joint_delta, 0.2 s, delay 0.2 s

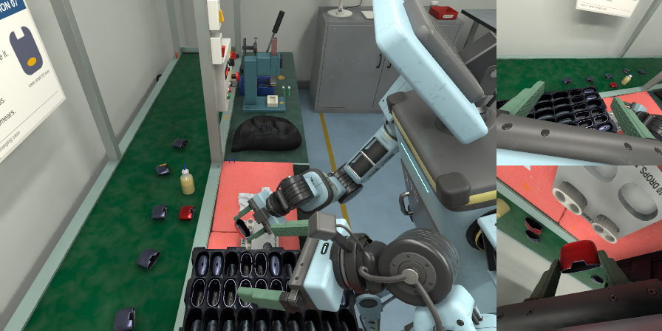R joints 47 3 -40 110 -10 -94 -13, 534 -58 119, 68 -1 -73, -57 62 -53, 61. L joints 84 69 -24 133 75 -76 -145, 478 277 452, 80 -34 -50, -38 -92 1, 110. Torso joints 438. Base. Camera 482 557 864, 5 -77 -64, -100 -5 -2

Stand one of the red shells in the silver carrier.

R367405540572372487763497 L501499500500500499500500 B500500500
